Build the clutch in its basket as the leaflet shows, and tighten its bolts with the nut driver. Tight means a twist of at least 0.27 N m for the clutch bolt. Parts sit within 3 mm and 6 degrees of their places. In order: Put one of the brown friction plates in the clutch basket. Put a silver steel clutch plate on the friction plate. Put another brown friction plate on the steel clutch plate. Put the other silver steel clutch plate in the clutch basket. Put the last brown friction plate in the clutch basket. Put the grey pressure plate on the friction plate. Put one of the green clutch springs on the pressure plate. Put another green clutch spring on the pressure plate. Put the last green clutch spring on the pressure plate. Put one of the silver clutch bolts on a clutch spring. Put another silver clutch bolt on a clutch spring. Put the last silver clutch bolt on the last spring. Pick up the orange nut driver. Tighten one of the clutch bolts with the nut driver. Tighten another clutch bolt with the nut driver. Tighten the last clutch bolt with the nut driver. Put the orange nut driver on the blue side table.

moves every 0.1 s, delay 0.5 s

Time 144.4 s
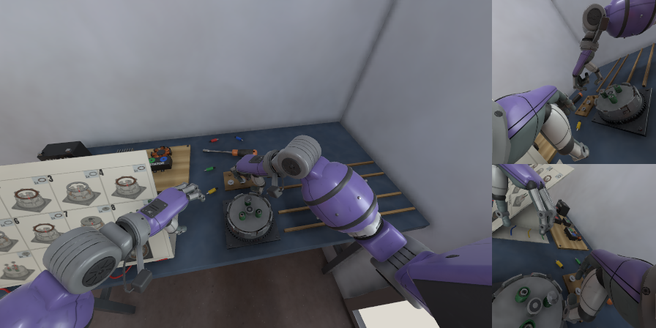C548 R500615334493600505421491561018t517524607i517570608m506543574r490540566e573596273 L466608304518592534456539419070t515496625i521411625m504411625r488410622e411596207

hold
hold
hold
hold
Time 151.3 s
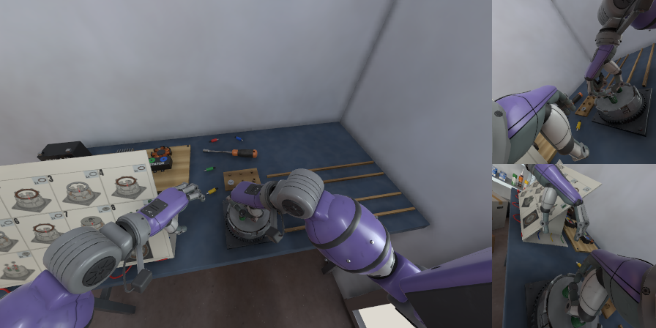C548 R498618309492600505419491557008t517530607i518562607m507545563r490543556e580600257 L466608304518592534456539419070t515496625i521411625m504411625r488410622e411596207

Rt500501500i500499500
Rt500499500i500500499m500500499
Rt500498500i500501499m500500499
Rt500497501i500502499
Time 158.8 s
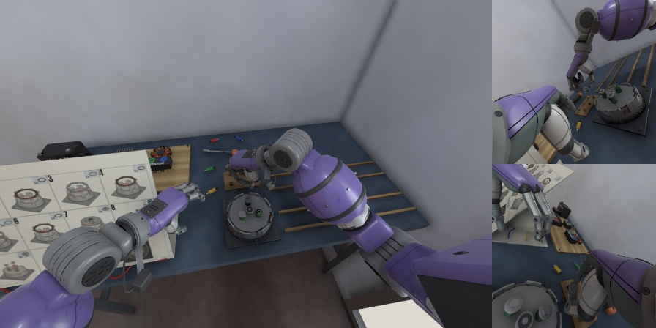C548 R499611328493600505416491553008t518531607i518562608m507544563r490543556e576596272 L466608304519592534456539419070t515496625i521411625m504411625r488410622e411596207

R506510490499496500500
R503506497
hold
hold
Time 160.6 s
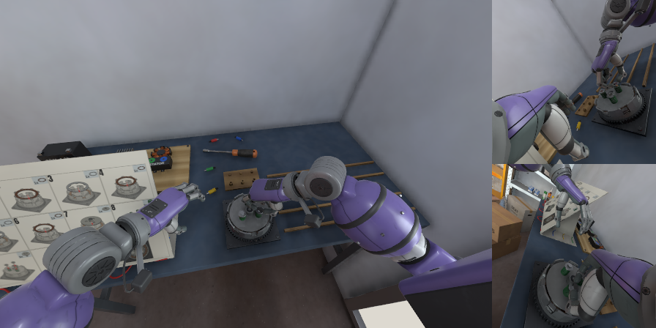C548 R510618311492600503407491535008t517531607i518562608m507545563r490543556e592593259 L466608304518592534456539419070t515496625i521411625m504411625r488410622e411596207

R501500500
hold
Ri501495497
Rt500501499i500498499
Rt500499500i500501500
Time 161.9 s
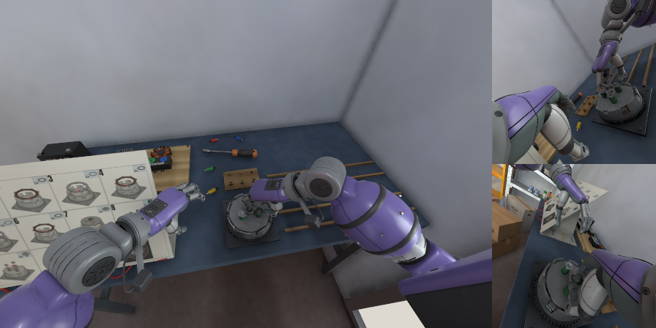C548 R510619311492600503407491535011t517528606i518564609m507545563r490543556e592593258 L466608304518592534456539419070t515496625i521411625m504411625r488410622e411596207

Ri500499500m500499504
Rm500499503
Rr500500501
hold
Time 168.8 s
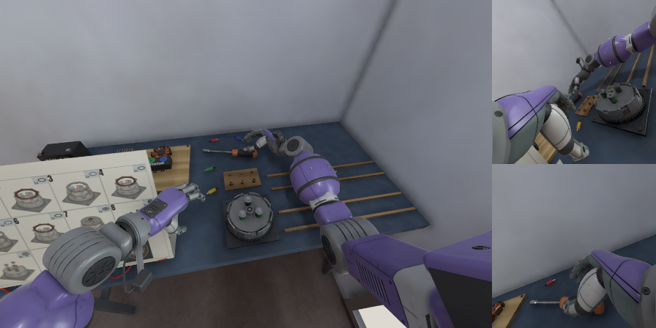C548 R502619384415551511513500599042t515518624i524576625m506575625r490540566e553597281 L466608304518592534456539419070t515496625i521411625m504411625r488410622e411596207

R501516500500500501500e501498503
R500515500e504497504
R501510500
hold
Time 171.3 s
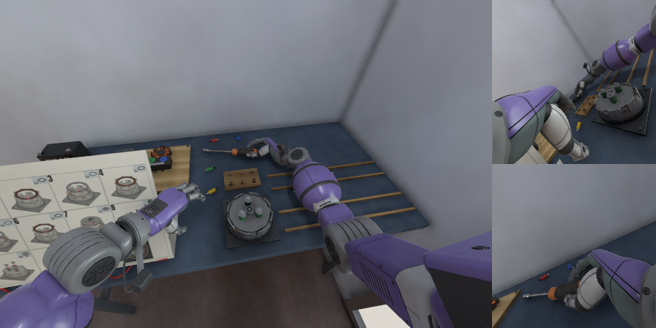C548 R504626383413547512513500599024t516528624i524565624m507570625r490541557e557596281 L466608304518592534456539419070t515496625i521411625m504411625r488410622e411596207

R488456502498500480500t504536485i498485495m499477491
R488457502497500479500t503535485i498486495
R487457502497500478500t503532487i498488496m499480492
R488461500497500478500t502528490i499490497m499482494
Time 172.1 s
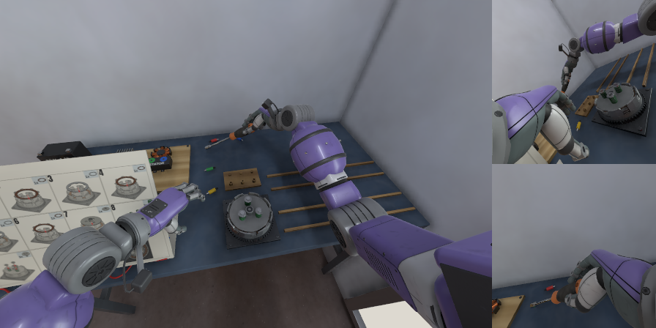C548 R500596384435576508513500599023t515529624i523563625m507569626r490543555e556586293 L466608304518592534456539419070t515496625i521411625m504411625r488410622e411596207

R497483483507477487500m499485494
R498485483507477488500i499494498 L500500500
R498486482507477488500t502524492i499492498m499483494
R498486482507477488500t502527490i499491497m499482493
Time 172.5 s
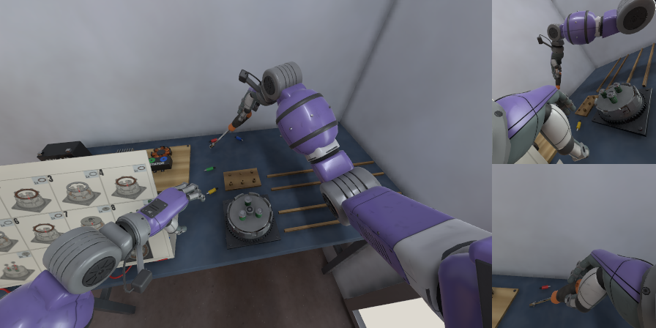C548 R497584382458590505503496600023t515528624i524563625m507569626r490543555e555577301 L466608304518592534456539419070t515496625i521411625m504411625r488410622e411596207

R498486482507477487500
R498486482506478487500
R497485482506478488500
R498485481507477488500
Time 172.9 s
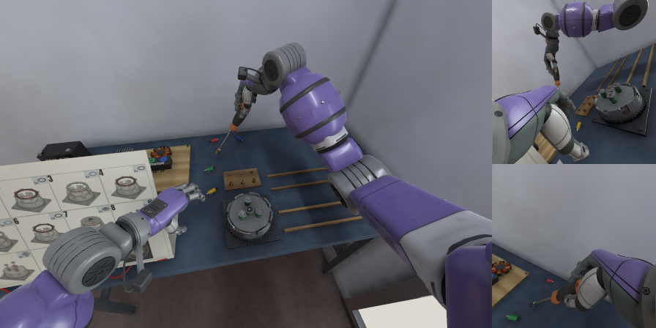C548 R497577375474597503470489595024t516528624i523564625m506569626r490543555e559573303 L466608304518592534456539419070t515496625i521411625m504411625r488410622e411596207

R498486481507477487500
R498486482507478487500
R498488484506480489500t501526491
R499490487504484491500
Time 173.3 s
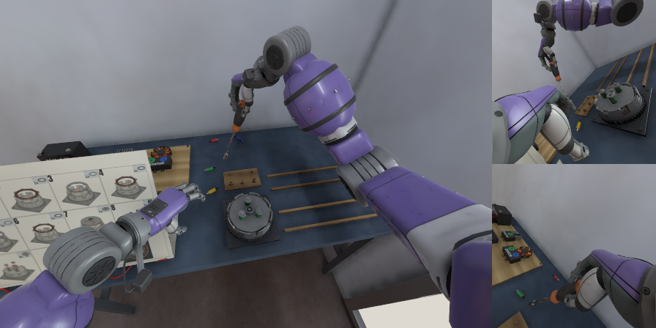C548 R497572367491599507439489579023t516528624i524563625m506569626r490543555e562569305 L466608304518592534456539419070t515496625i521411625m504411625r488410622e411596207

R500494491503490494500
hold
hold
R500499501499500500500t500525492i499493498m500483494
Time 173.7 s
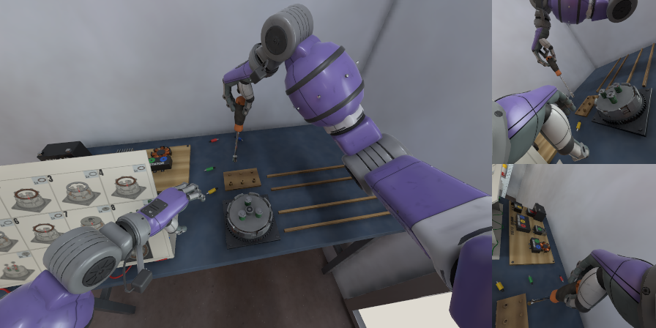C548 R496566360506598518416495554023t516528624i524563625m506569626r490543555e563563308 L466608304518592534456539419070t515496625i521411625m504411625r488410622e411596207

hold
hold
Rt500523492m500484493
Ri499494498
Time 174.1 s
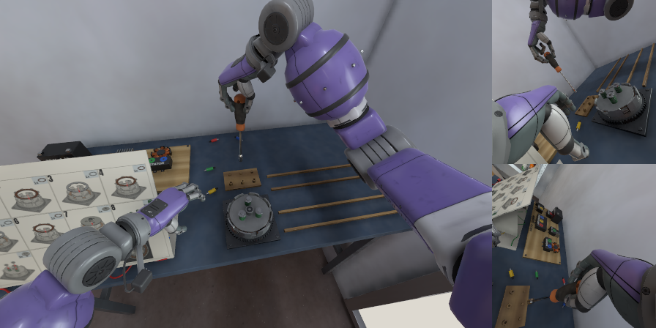C548 R496564357510597522410500543023t516528624i524563625m506569626r490543555e563562308 L466608304518592534456539419070t515496625i521411625m504411625r488410622e411596207

Rt500522493m500485494
Rm499485494
hold
Rt501523492e507494501
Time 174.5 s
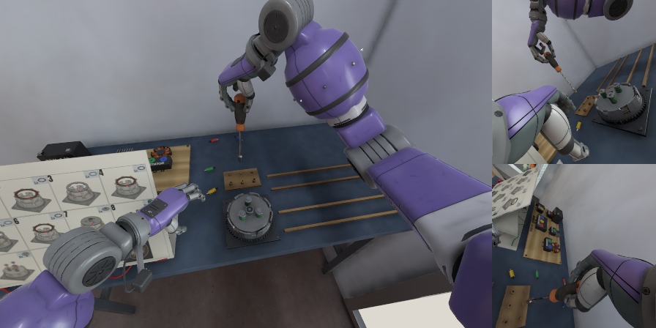C548 R496564357510597522410500543023t515528624i524563625m506569626r490543555e563562308 L466608304518592534456539419070t515496625i521411625m504411625r488410622e411596207

R499500499e518483503
Re525473503
Rt501525491i498493498m500483493e525470502
Re523467501
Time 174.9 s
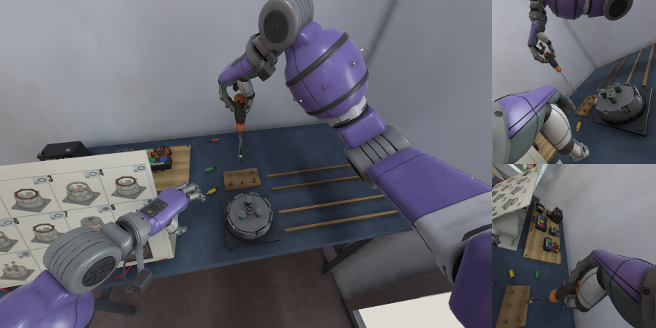C548 R496564357510597522410500543024t515528624i524563625m506569626r490543555e563562308 L466608304518592534456539419070t515496625i521411625m504411625r488410622e411596207

Re520468501
Re517467500
Re514468499
Re512468498
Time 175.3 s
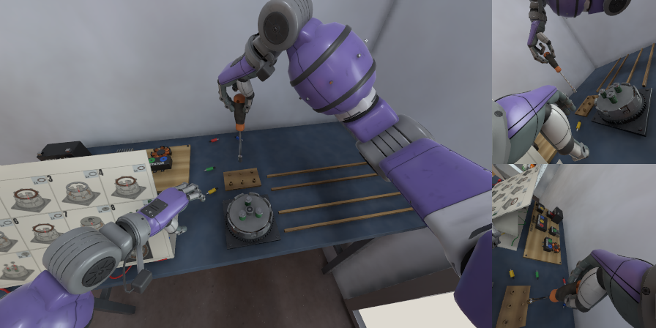C548 R496564357511597522410500543023t515528624i524563625m506569626r490543555e571552310 L466608304518592534456539419070t515496625i521411625m504411625r488410622e411596207

Re510468497
Re507468497
Re505468496
Re503469496
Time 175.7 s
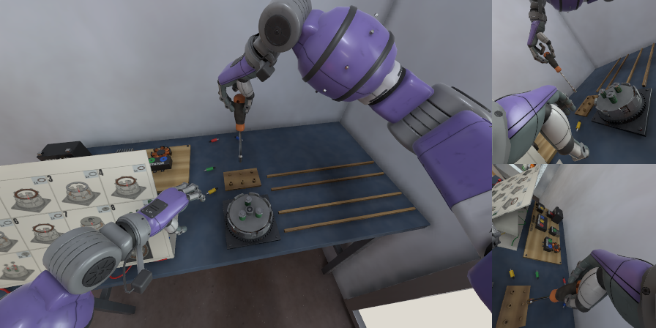C548 R496564357511597522410500543023t515528624i523564625m507569626r490543555e578539310 L466608304518592534456539419070t515496625i521411625m504411625r488410622e411596207

Re502470495
R500500500e498468495
Re497468494
Re496468493
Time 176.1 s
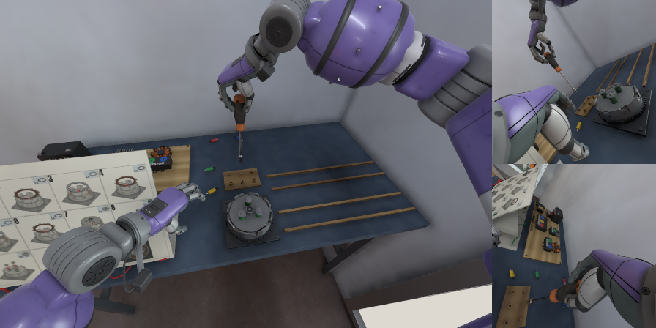C548 R496564357510597522410500543023t515528624i523564625m507569626r490543555e581526309 L466608304518592534456539419070t515496625i521411625m504411625r488410622e411596207

Re494472494
hold
hold
hold
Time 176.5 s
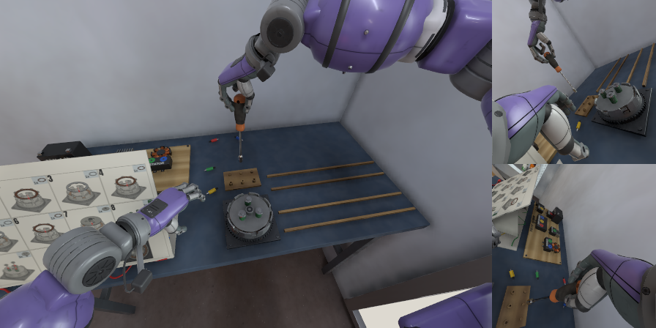C548 R496564357510597522410500543023t515528624i523564625m507569626r490543555e581513306 L466608304518592534456539419070t515496625i521411625m504411625r488410622e411596207

hold
B499500500
B491501500
B480502501
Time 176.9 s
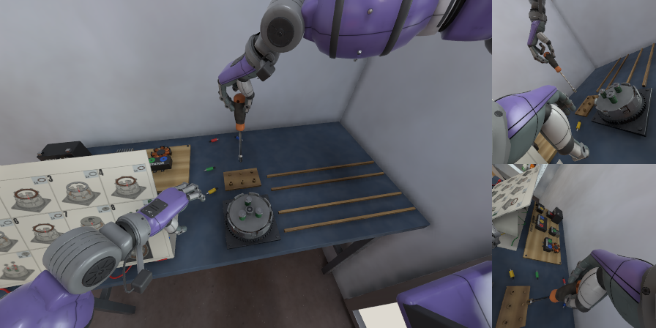C548 R496564357510597522410500543023t515528624i523564625m507569626r490543555e579505305 L466608304518592534456539419070t515496625i521411625m504411625r488410622e411596207

B473502501
B478501501
R501499499
hold
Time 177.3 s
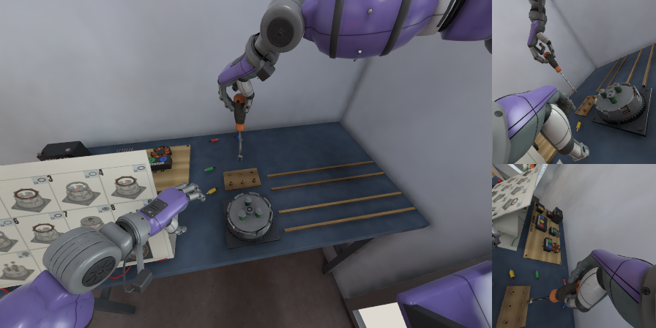C548 R496564357510597521410500543023t515528624i523564625m507569626r490543555e579505304 L466608304518592534456538419070t515496625i521411625m504411625r488410622e411596206

hold
hold
hold
hold
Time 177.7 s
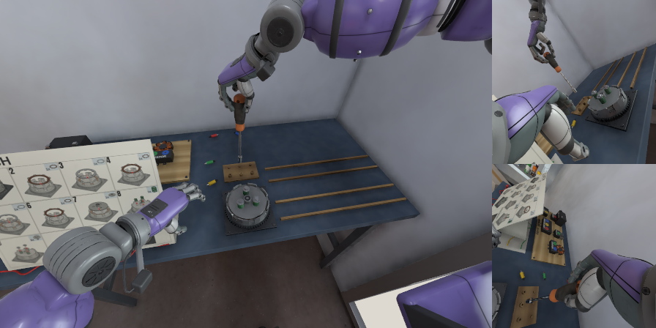C548 R496563358510597522410500543023t515528624i523564625m507569626r490543555e579506307 L466607305518592535456539419070t515496625i521411625m504411625r488410622e411596209

hold
hold
hold
hold
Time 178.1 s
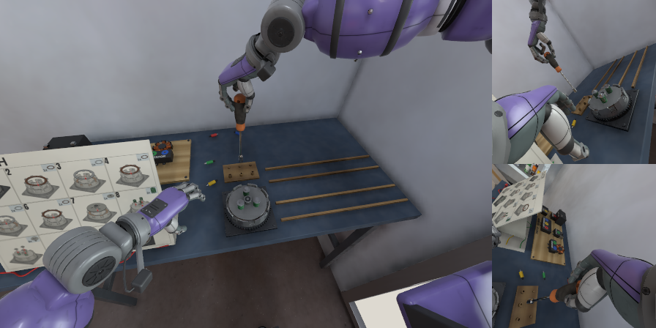C548 R496564357510597522410500543023t515528624i523564625m507569626r490543555e579506305 L466608304518592534456539419070t515496625i521411625m504411625r488410622e411596207

R500499495500492500500 L501502503501501504500
R500499491499483500500 L502504507502501509500
R501499487499475500500 L503506509503502511500
R501499485499471499500 L503505508503502511500
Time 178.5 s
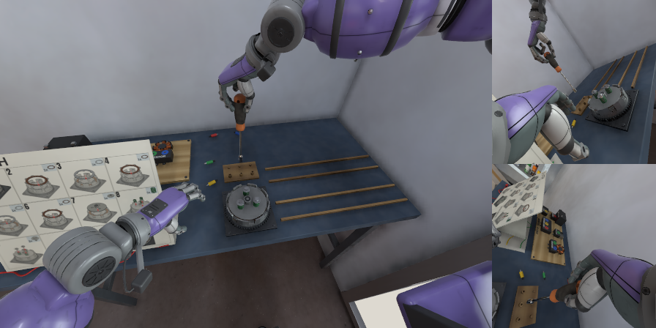C548 R496564357510597522410500543023t515528624i523564625m507569626r490543555e579506305 L466608304518592534456539419070t515496625i521411625m504411625r488410622e411596207

R500499484499469499500 L503506508503502511500
R499498484499468499500 L503506508503502511500
R500498484499468500500e498512504 L502506508503501510500
R500499484499468500500e494509505 L502504507502501509500
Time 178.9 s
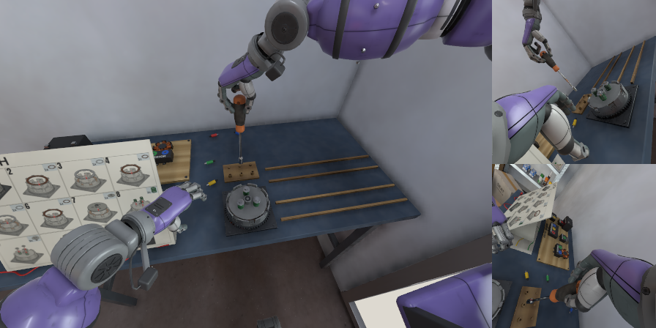C548 R496563354506597522403500523023t515528624i523564625m507569626r490543555e582509305 L466609306510593536451536421070t515496625i521411625m504411625r488410622e413597210

R500499484499469499500i499494498e489507507 L502503504501501506500
R500499484499468499500e488508507
R499499484499468499500e483507509
R500499485499469499500e483506508
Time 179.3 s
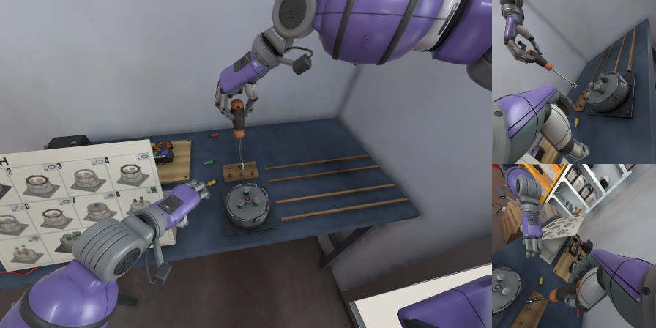C548 R496563347497598522402501479023t515528624i523564625m507569626r490543555e583515306 L467611310497592540444531423070t515496625i521411625m504411625r488410622e415599214

R500498485499469499500t501525491i499493498m499482492e479503509
R499498485499469499500e480502507
R499499485499469499500e478501507
R499499485499470499500e479501506
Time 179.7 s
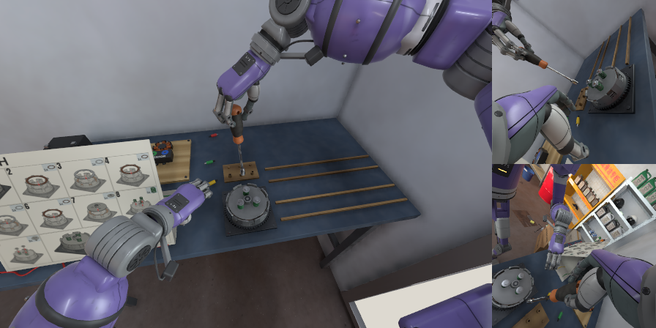C548 R495562340488598517421501439023t515528624i523564625m507569626r490543555e578519309 L467612311492591541442529424070t515496625i521411625m504411625r488410622e416599216

R499499488499476499500e481500505
R499499491499482500500e487500503
R500499495499490500500
hold
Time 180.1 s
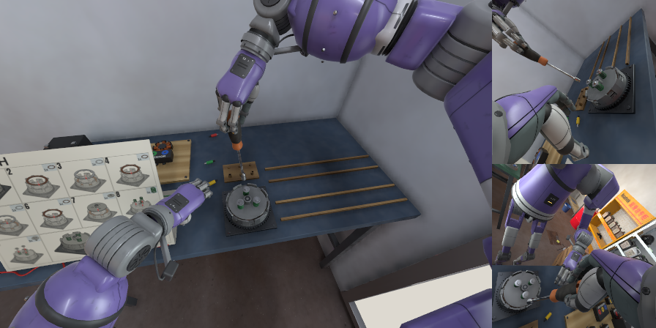C548 R495562334483598509456501410023t515528624i523564625m507569626r490543555e570520312 L467612311492591541442529424070t515496625i521411625m504411625r488410622e416599216

hold
hold
hold
hold
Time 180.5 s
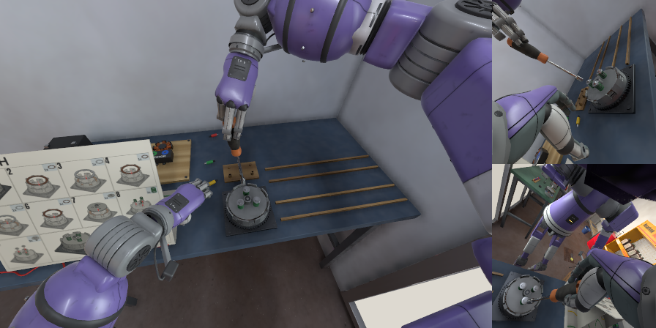C548 R495562330482598503481500402023t515528624i523564625m507569626r490543555e564520314 L467612311492591541442529424070t515496625i521411625m504411625r488410622e416599216

hold
hold
hold
hold
R502506500
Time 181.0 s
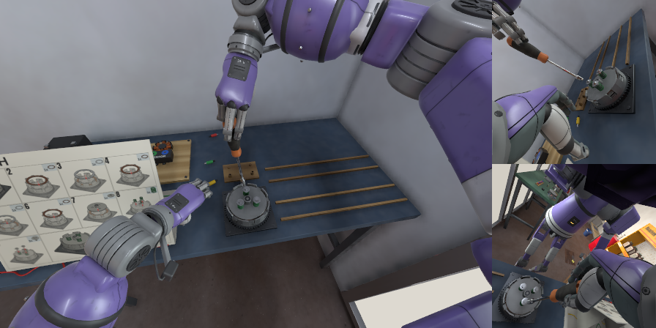C548 R495562330482598503482499402023t515528624i523564625m507569626r490543555e564520314 L467612311492591541442529424070t515496625i521411625m504411625r488410622e416599216

R504511500
R503512500
R501509500501501500500
R499505499501508500500
R500502498502516499500
R500502497503526499500t502527490m499481492e525494492
R500502497505535499500
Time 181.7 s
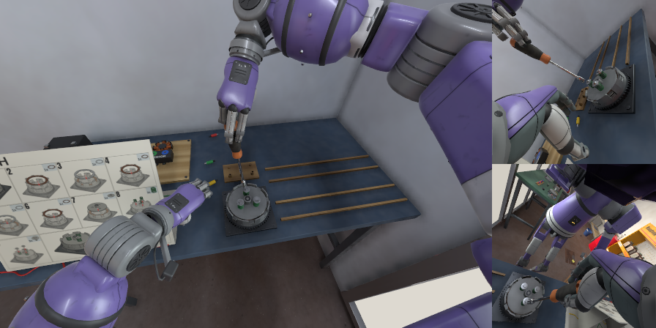C548 R496564330482598503482500402023t515528624i523564625m507569626r490543555e565522314 L467612311492591541442529424070t515496625i521411625m504411625r488410622e416599216

R499502496505540500500t502528490
R498502496505543500500e532488484
R497502496505544500500
R497502497505543499500
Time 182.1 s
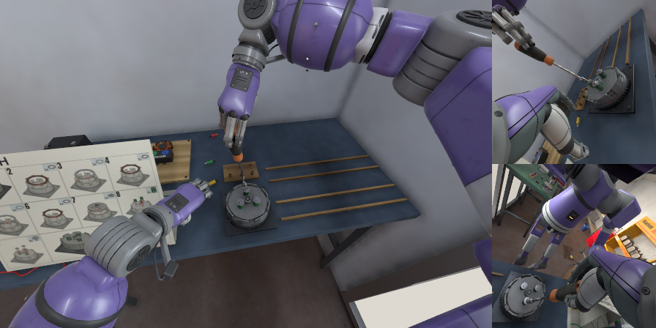C548 R496566329483598508467502406023t515528624i523564624m507569625r490543555e571521312 L467612311492591541442529424070t515496625i521411625m504411625r488410622e416599216

R496500498506542500500t502526490i499494499
R497500498505540500500
R500500498505541503500e502478492
R504500499505541504500t501525491m499482492
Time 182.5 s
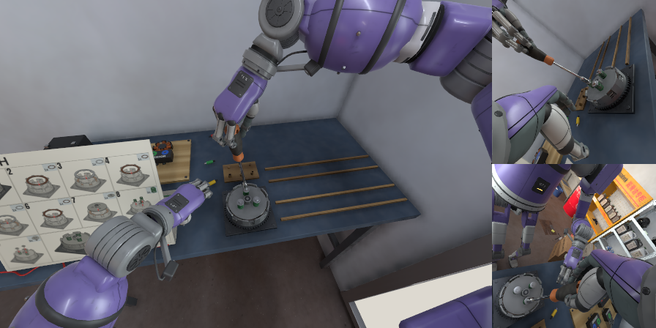C548 R495566329494597523421509439023t515528624i523564624m506569625r490543555e583516306 L467612311492591541442529424070t515496625i521411625m504411625r488410622e416599216

R507500499505542505500
R507500500504541506500t501524492i499495499m499483493
R507500501503542506500e486493505
R507500501502542506500t500523492e478491507
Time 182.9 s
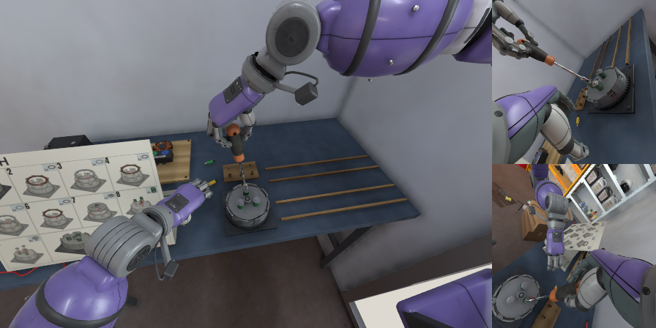C548 R495567328510595529401512493023t516528624i523564625m506569625r490543555e586508302 L467612311492591541442529424070t515496625i521411625m504411625r488410622e416599216

R503500502502542503500e466487510
R499500503501542501500
R497500505500542500500
R498500504500542500500t500522493i500496499m500484493e454491508
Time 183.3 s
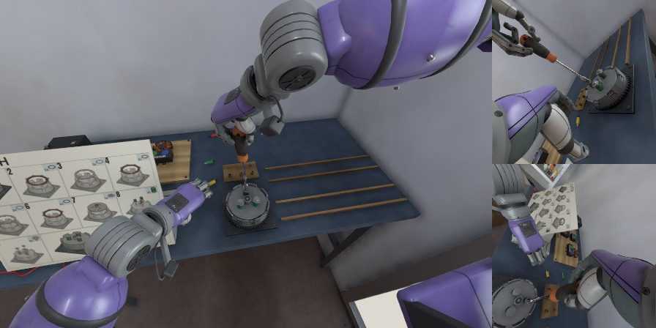C548 R498567328519594526414504550023t516528624i523564625m505569625r490543555e583504303 L467612311492591541442529424070t515496625i521411625m504411625r488410622e416600216

R499500504501542500500e456494506
R499500504501542500500e459498505
R500500505500541500500e462494499
R501500505500542500500e463490496
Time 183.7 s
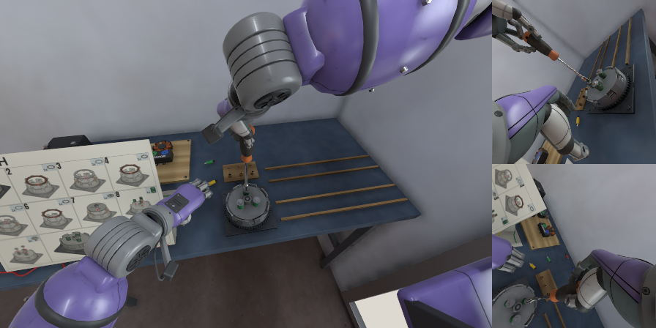C548 R499566328528595514457500590023t515528624i523564625m505569625r490543555e567499307 L467612311492591541442529424070t515496625i521411625m504411625r488410622e416599216

R502500504500541500500t500523492m500483493e467491495
R502500503500540500500e473499498 L500500500
R502500503501534500500t501524492i499495499
R502501503500526499500i499495498
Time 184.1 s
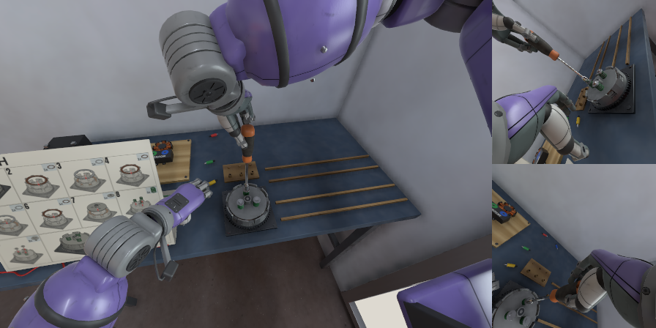C548 R499567329531595496515499599024t515528624i524564625m505569625r490543555e551498309 L467612311492591541442529424070t515496625i521411625m504411625r488410622e416599216

R501501501500515500500
hold
R500500500500501500500t501526490i499494498m500482492
Rt502528489i499493498m500481491
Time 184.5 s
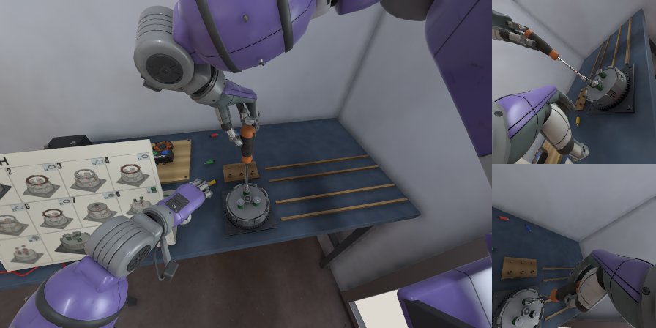C548 R499567330523595480567499575024t515528624i524564625m505569625r490543555e540496308 L467612311492591541442529424070t515496625i521411625m504411625r488410622e416599216

Rt502529489m500480491
R500501500t501522493i499494499m500485494
R500501500500499500500t500508498i500498499m500494498
R500500500500498500500t500499500i500501500m499500500
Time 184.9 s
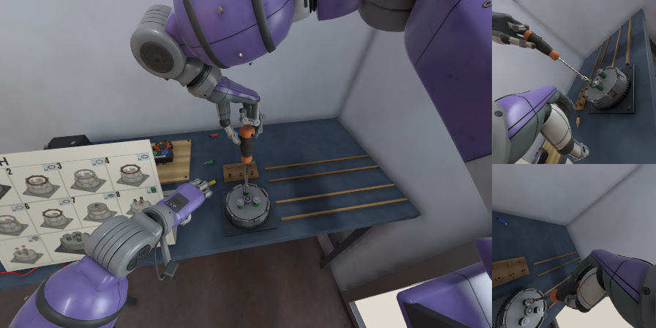C548 R500567330519595476579499561023t515528624i523563625m505569625r490543555e539498308 L467612311492591541442529424070t515496625i521411625m504411625r488410622e416599216

R500500500500497500500t500499500m499501500
R500500500500497500500t500499500i500502500m500502500
R500500500500495500500t500498500i500503500m500502500
R500500499501491501500t500494500i500506500m500505500r500499502
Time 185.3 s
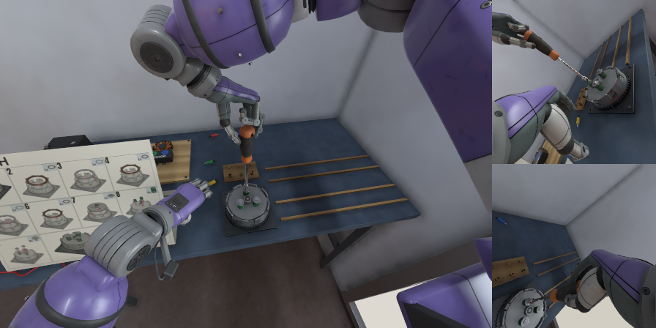C548 R500567330520595476579499561023t515528624i524563625m506569625r490543555e539498308 L467612311492591541442529424070t515496625i521411625m504411625r488410622e416599216

R501500498504488504500t500492500i500509501m500506500r500499505
R503501496507484508500i500508501m501504500r500497506e523487495
R504501496508472512500m501501500r500498506
R504501496507460513500i500502500r500499505
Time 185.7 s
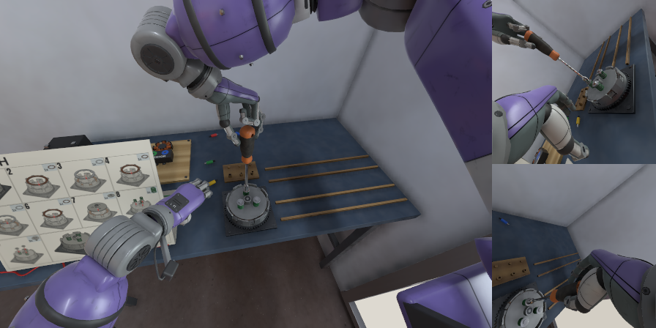C548 R500567331521595477577499564028t515525624i524565625m506572626r490543555e539498308 L467612311492591541442529424070t515496625i521411625m504411625r488410622e416599216

R504501496505452514500r500500504
R504501496502450514500e573511489
R503501497500450509500e567517487
R502500499500451504500
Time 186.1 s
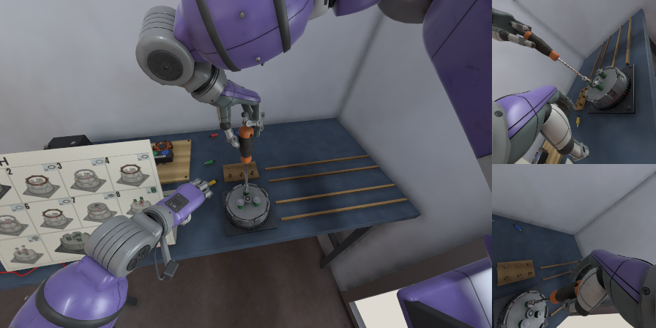C548 R500567330517598487562499578043t515518624i524575626m506577626r490541561e549493306 L467612311492591541442529424070t515496625i521411625m504411625r488410622e416599216

R500501500500450501500e546521486
R500500501499451500500
R500500501499453500500
R501500502500456500500
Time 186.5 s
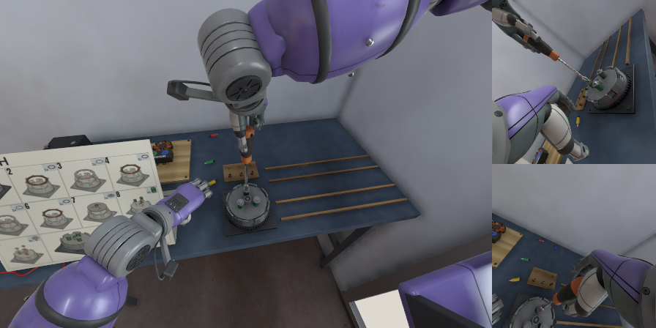C548 R501568329501600500500500600044t515517624i524576626m507577626r490540566e575497303 L467612311493591541442529424070t515496625i521411625m504411625r488410622e416599216

R500500502500458501500
R500500502500459501500e505528506 Le500501500
R500501501500457500500
R501502500500454499500
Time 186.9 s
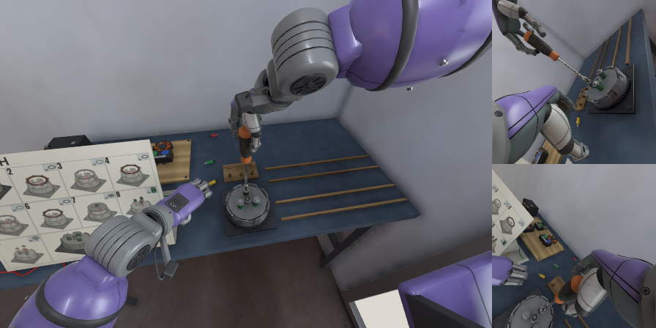C548 R501568329501600500435500576044t515517624i524576626m507577626r490540566e591505298 L467612311492591541442529424070t515496625i521411625m504411625r488410622e416599216

R500500500500450500500
R499500500499449500500
R499500500500450500500
R499500500500450500500
